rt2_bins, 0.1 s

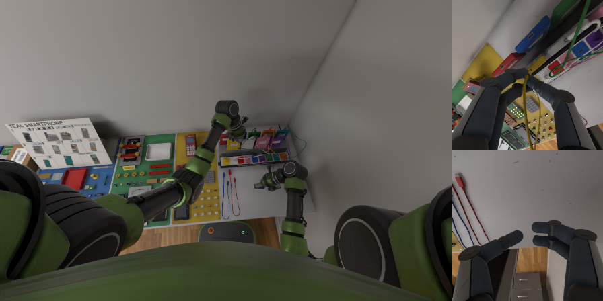R 340 -190 103, 0 1 -100, 14 -99 -1, 13, tips 0 -15 129, 12 14 131, -12 14 131. L 577 -16 197, 23 7 -97, -62 -76 -20, 0, tips 0 4 143, 12 -8 146, -12 4 142. Base. Head 3 62. Camera 98 2 953, 47 2 -88, 5 -100 0

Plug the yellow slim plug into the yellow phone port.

0 128 128 128 128 128 128 229 128 128 128 128 128 128 128 128 128 128 128 126 128 128 128 255 128 128 128 128 128 128 128 128 128 128 128 128 128 128
